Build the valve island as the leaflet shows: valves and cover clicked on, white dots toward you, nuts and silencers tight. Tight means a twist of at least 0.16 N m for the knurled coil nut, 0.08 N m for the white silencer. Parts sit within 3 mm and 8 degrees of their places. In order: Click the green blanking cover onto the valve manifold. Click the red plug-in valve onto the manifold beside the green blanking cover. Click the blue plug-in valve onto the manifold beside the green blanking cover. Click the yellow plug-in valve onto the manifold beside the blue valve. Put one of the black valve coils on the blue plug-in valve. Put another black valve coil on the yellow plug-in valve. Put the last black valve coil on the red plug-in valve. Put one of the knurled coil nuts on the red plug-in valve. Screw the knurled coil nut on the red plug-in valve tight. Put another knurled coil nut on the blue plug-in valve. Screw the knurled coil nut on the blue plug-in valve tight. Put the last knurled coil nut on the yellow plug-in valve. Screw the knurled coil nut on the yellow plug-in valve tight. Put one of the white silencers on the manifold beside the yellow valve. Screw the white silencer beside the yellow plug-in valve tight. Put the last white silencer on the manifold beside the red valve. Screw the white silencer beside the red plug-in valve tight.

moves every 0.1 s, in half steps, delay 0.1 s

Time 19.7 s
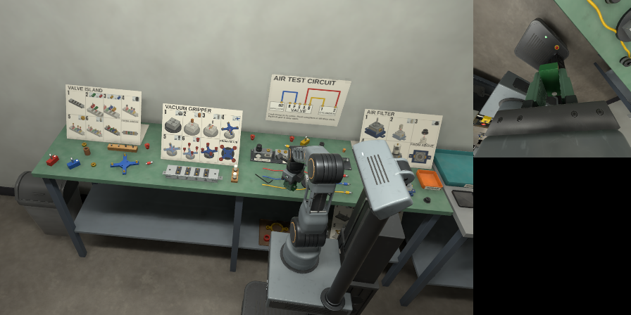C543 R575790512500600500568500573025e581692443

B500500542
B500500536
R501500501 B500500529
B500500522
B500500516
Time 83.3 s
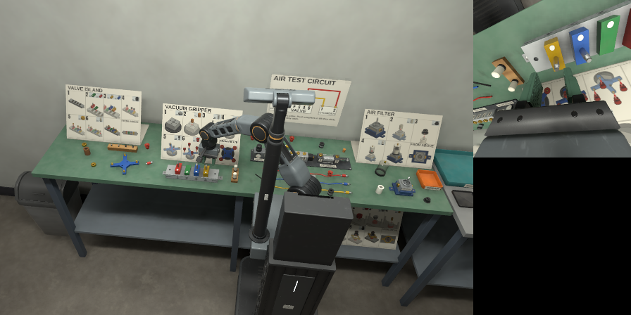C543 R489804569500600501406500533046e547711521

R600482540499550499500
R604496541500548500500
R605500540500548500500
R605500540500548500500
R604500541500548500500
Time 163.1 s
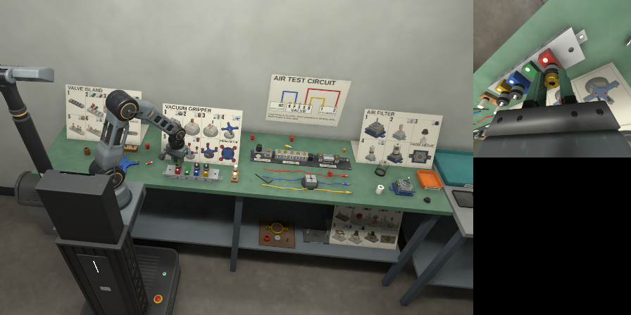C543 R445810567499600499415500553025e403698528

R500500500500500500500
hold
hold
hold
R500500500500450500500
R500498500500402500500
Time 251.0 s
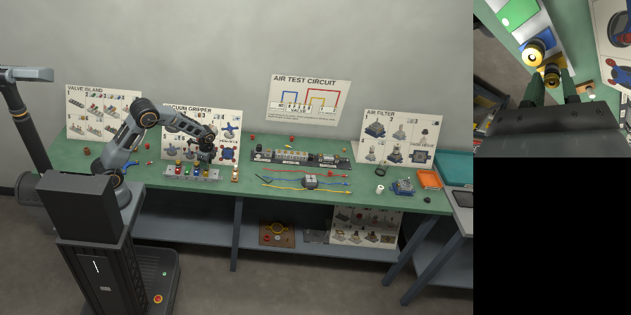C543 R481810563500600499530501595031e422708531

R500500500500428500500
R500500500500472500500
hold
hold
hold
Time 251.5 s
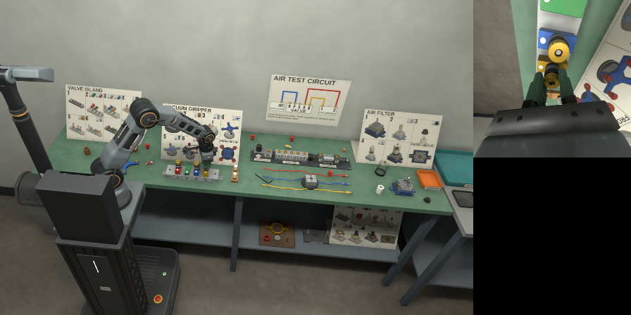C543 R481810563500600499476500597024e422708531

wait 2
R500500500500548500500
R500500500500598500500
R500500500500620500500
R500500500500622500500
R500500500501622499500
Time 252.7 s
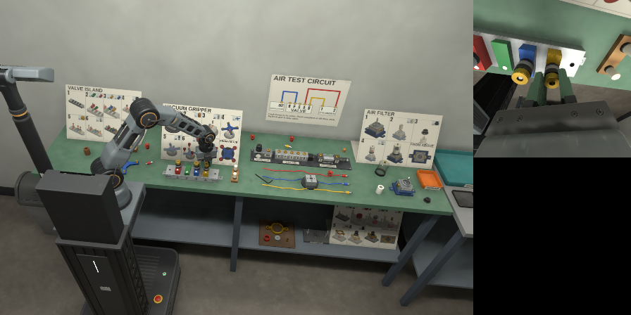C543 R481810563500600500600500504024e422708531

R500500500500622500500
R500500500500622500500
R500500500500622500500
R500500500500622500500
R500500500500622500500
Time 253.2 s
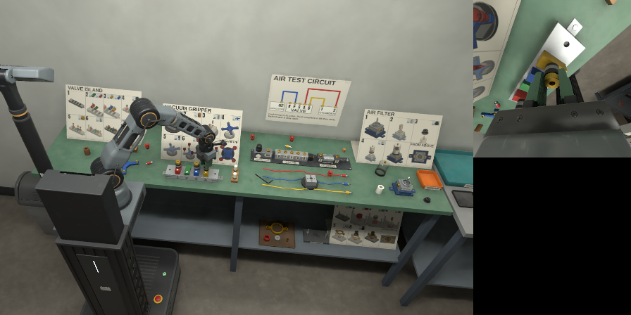C543 R481810563500600500558500418024e422708531

R500500500500622500500
R500500500500622500500
R500500500500622500500
R500500500500622500500
R500500500500622500500
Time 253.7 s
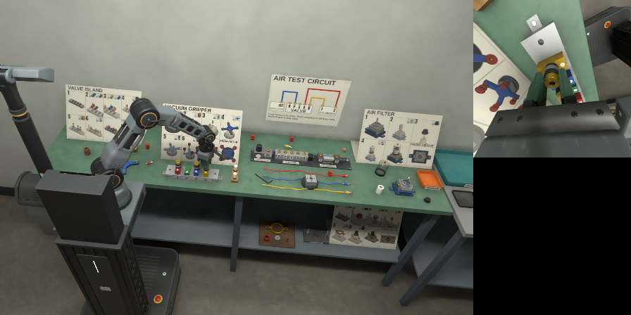C543 R481810563499600500453499412024e423708531

R500500500500622500500
R500500500500622500500
R500500500500622500500
R499500501500622500500
R499500501499622499500
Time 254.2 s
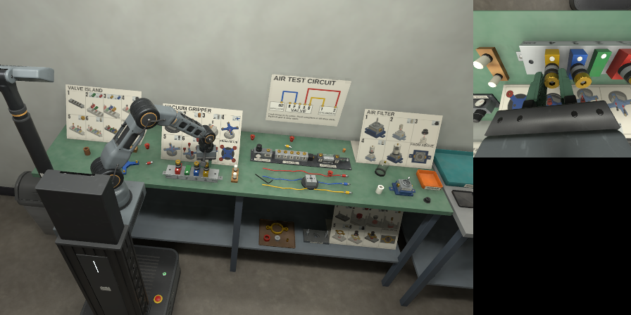C543 R481810563499600500401499513024e423709531

R500500500500614500514
R500500500500574500507
R500500500500530500500
hold
hold
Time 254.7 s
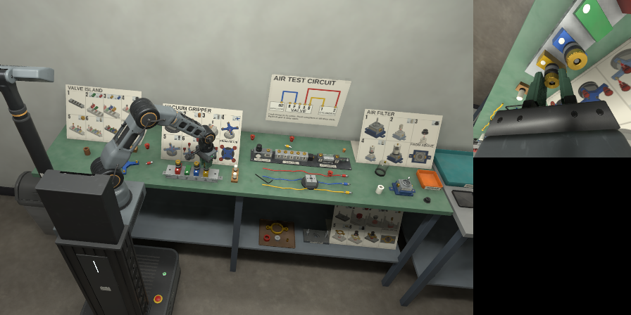C543 R481810563500600500430500571028e422708531

hold
hold
hold
R500500500500452500500
R500500500500402500500
R500500500500380500500
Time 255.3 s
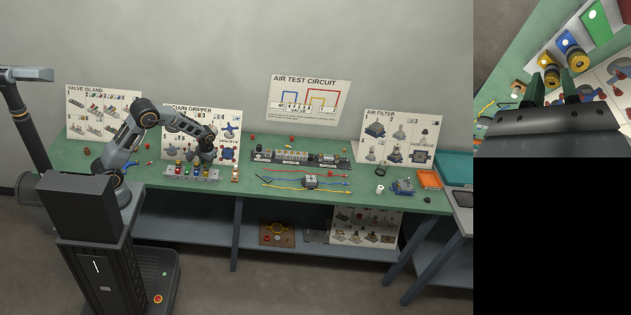C543 R481810563500600500410500544031e422708531

R500500500500380500500
R500500500500380500500
R500498500500380500500
R500498500500380500500
R500500500500378500500
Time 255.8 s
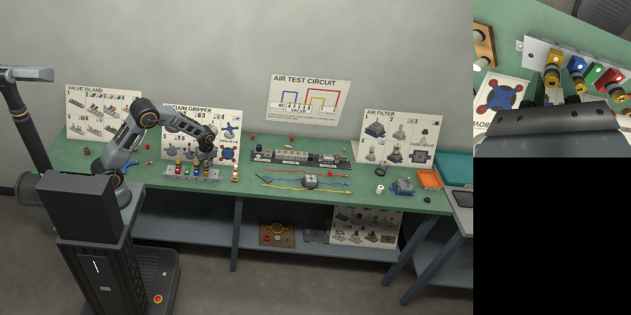C543 R481810563500600500419500441031e422708531

R500502500500380500500
R500500500500380500500
R500500500500380500500
R500500500500388500483
R500500500500428500500
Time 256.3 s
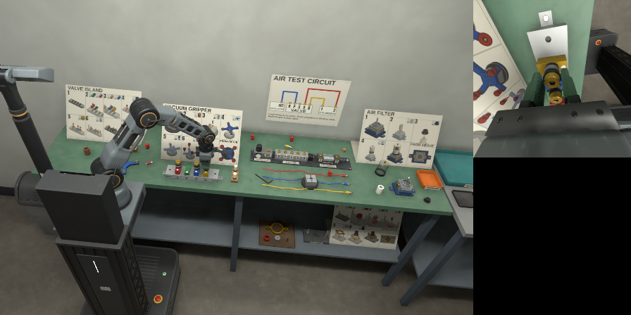C543 R481810563500600500513500401031e422708531

R500500500500472500500
hold
hold
hold
R500500500500542500500
R500500500500584500500
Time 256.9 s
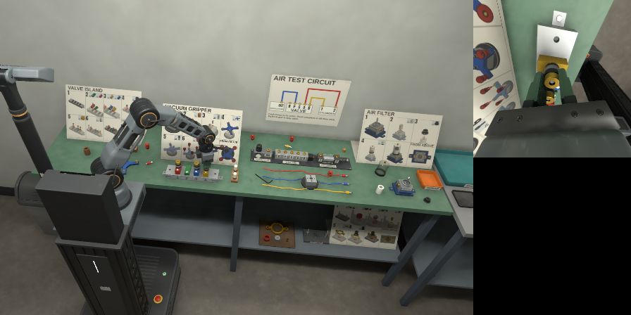C543 R481810563500600500522500403024e422708531

R500500500500602500500
R500500500500604500500
R500500500500606500500
R500500500500606500500
R500500500500604500500
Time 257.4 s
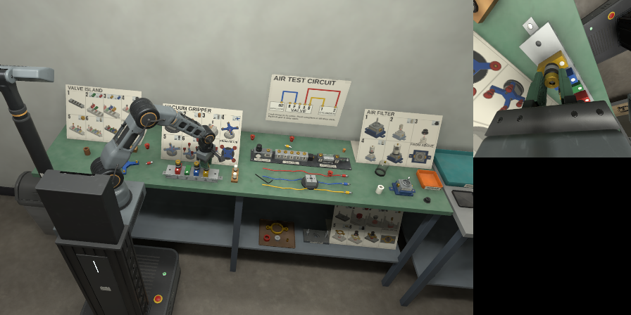C543 R481810563500600500435500424024e422708531

R500500500500604500500
R500500500500604500500
R500500500500598500500
R500500500500562500500
R500500500500524500500
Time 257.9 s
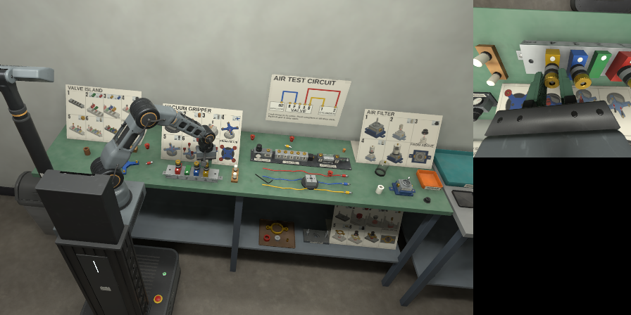C543 R481810563500600499400500502024e422708531

hold
hold
R500500500500522500500
R500500500500538500500
R500500500500530500500
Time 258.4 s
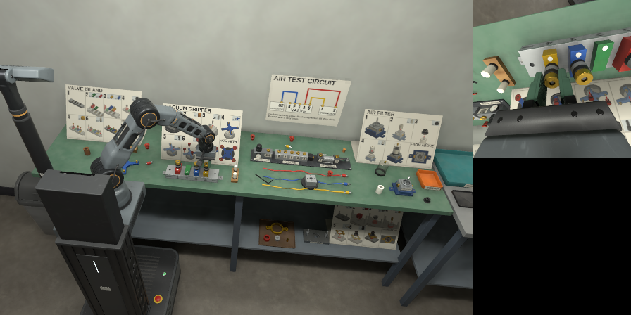C543 R481810563500600499401500516024e423708531

hold
R500500500500504500500
hold
R500500500500502500514
R500500500500502500509
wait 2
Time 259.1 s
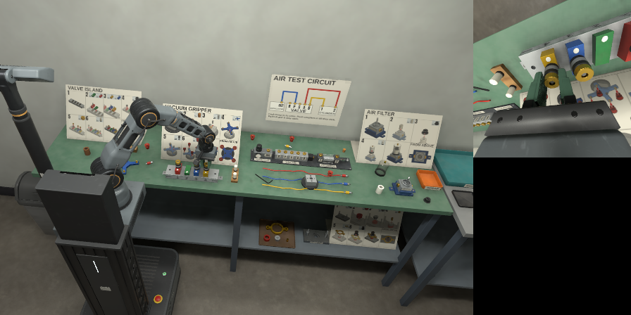C543 R481810563500600499403500524024e423709531

hold
hold
R500496500
R500480500500496500500
R504464501500488500503
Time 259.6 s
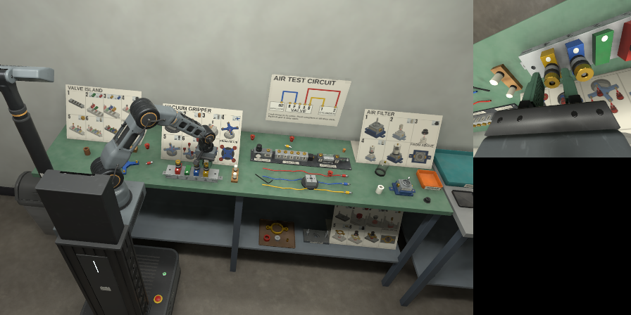C543 R481810563500600499403500524033e422708531

R523460506500470500500
R544466511500450500500
R556476515500442500500
R559486515500440500500
R562492515500440500500
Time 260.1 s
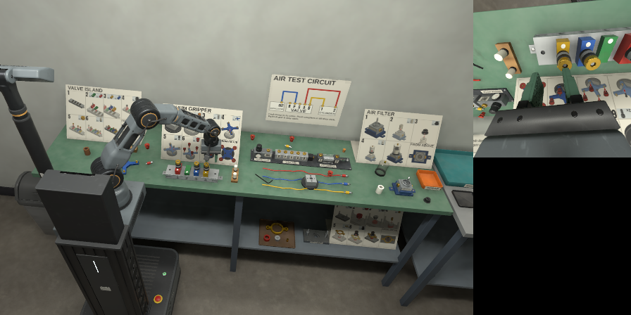C543 R490801566500600500401500488036e426711532

R565498515500440500500
R565502515500440500500
R562506515500440500500
R562510515500440500500
R559516515500440500500
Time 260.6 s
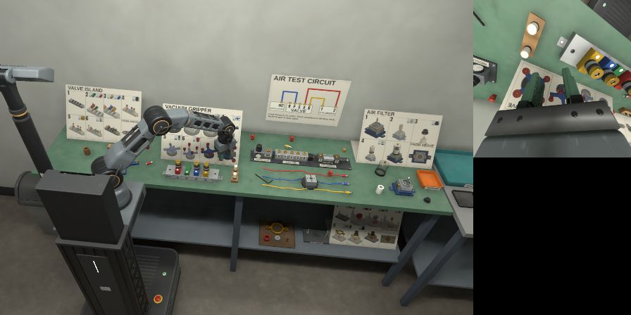C543 R507801570499600499422499438036e437724535

R555528514500440500500
R547540511501442499500
R532542508501450499500
R518538505500460500500
R506526503500474500500
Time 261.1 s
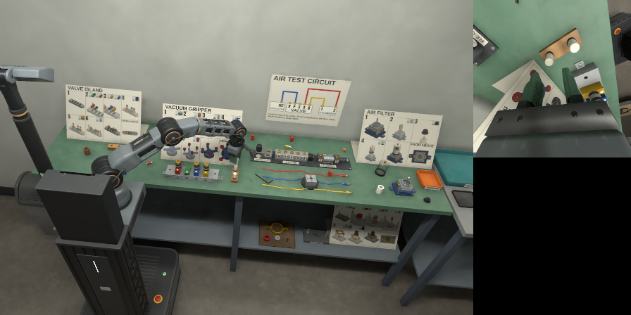C543 R519810573499600500461500408036e445739538

R501516501500486500500
R500506500501494499500
hold
hold
hold
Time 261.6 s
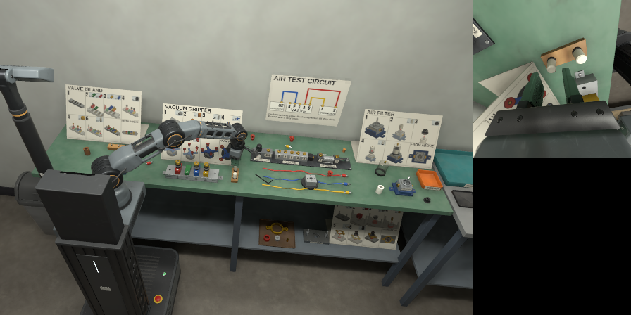C543 R519813573500600500471500404036e445740538

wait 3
R500510500
R500522503
R500528503
R501526501499500499500
R500526500
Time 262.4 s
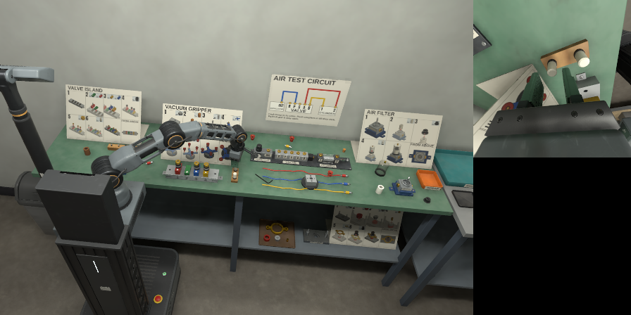C543 R519817573500600500471500404036e446742539

R500526500
R500522500
R500514500
R499506499
hold
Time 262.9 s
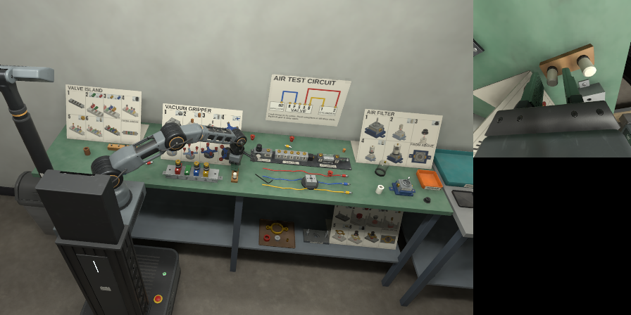C543 R519822573500600499471499404036e447744539

R500500500
R500500500500500500474
hold
hold
hold
hold
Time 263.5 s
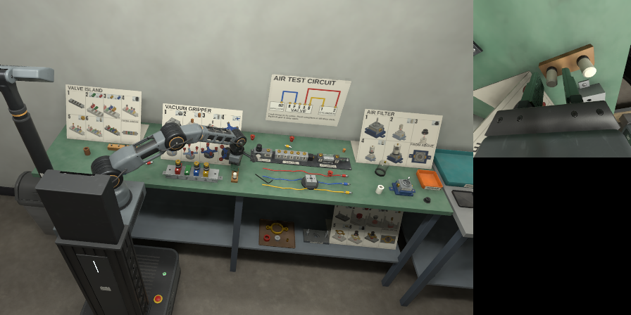C543 R519823573500600499471499404030e447744539

hold
hold
hold
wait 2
R500478500500498500500
R500454500500490500500
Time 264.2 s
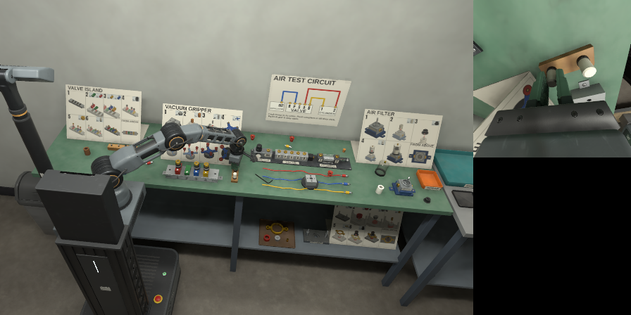C543 R519821573500600499471499404017e447744539

R500436500500470500500
R497432500500450500500
R493430498500440500500
R487430496499436501500
R479434493499436501500
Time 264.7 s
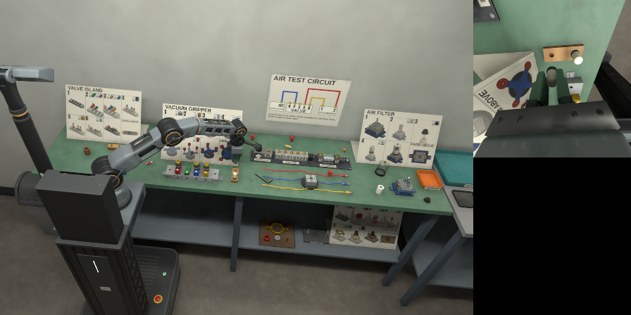C543 R518804573500600500513500401017e443734538

R469440488499436501500
R455452482500436500500
R444468477500438500500
R437486475500438500500
R435498474499436501500
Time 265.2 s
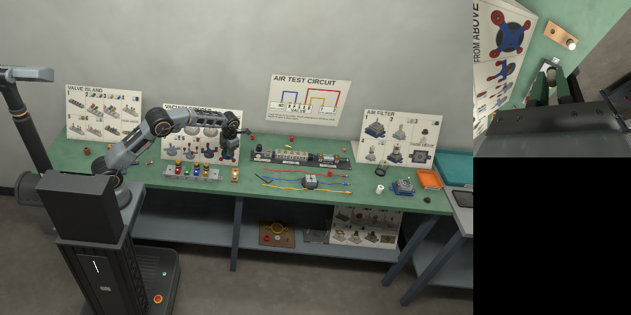C543 R506793568501600500565499424017e432718533

R437512475499436501500
R441522476500438503500
R456532484500448503500
R476534490500458500500
R490528496500472500500
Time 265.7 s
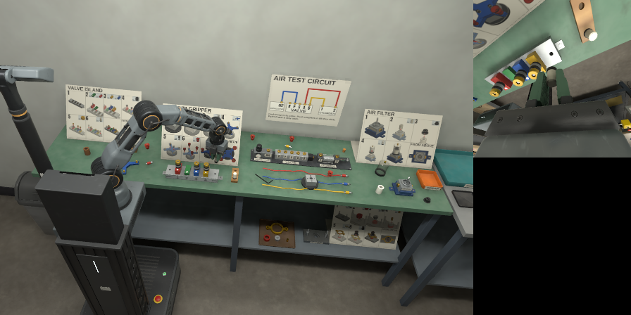C543 R493799563500600500594500466017e426710530

R496516499500484500500
hold
R500502500500498500500
hold
hold
hold
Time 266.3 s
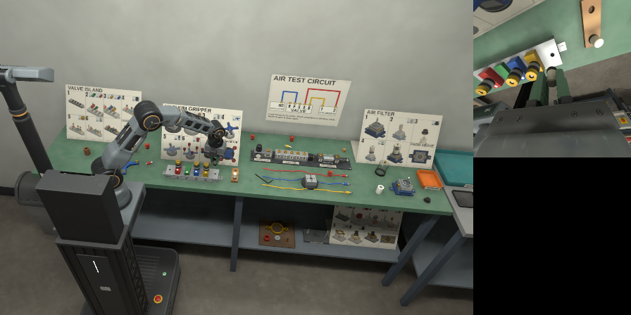C543 R492801562500600500596500473017e426711530

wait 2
R500524500
R500546500
R500560500
R500554500
R499542499
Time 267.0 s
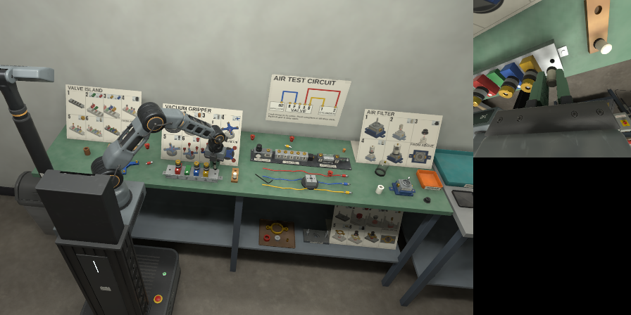C543 R492812562499600500596500473017e430714532

R500528500
R500518500
R500512500
R500510500
R500510500499508499500
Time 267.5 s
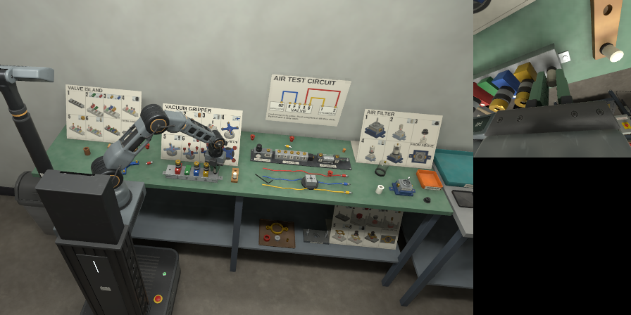C543 R492817562500600500596500473017e431716533

R500508500499546499500
R500506500500586500500
R500506500500610500500
R500506500500616500500
R500506500501616499500
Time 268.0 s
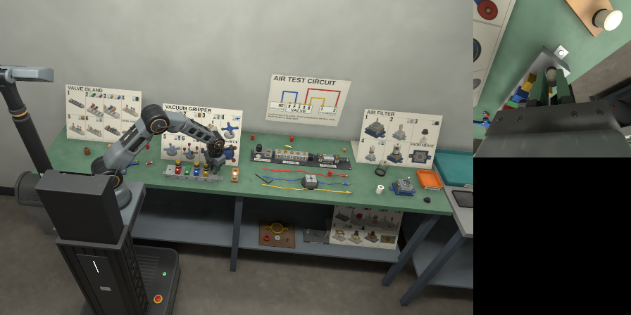C543 R492818562500600499554499416017e432717533

R500506500500614497500
R500506500499614499500
R500506500500616500500
R500506500500616500500
R500506500500616500500
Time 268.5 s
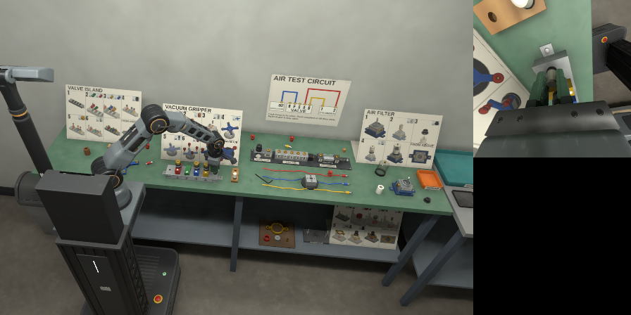C543 R492818562500600499455499410017e432717533

R500506500500614500500
R500506500500616500500
R500504500501616499500
R500504500500616497500
R500504500499616499500
